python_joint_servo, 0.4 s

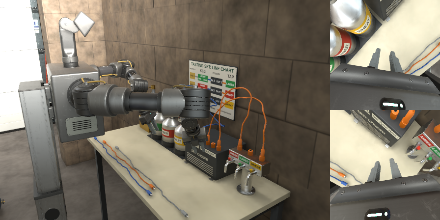R joints 93 44 -109 114 -52 -22 95, 557 -233 214, 40 21 -89, 80 -54 24, 27. L joints 90 29 -109 123 -63 -33 127, 488 136 194, 38 -19 -90, -76 -63 -19, 27. Torso joints 849. Base. Camera -73 -1210 785, 40 86 -30, 90 -43 -2
right.servo_j([1.626, 0.769, -1.907, 1.983, -0.903, -0.381, 1.651])
right.gripper.move(0.027)
left.servo_j([1.569, 0.499, -1.895, 2.154, -1.091, -0.581, 2.208])
left.gripper.move(0.027)
torso.move(0.849)
base.move(0.000, 0.000, 0.000)

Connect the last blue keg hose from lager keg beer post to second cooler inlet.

right.servo_j([1.643, 0.619, -1.970, 2.076, -1.079, -0.416, 1.803])
left.servo_j([1.583, 0.687, -1.974, 2.297, -1.174, -0.523, 2.094])
torso.move(0.847)
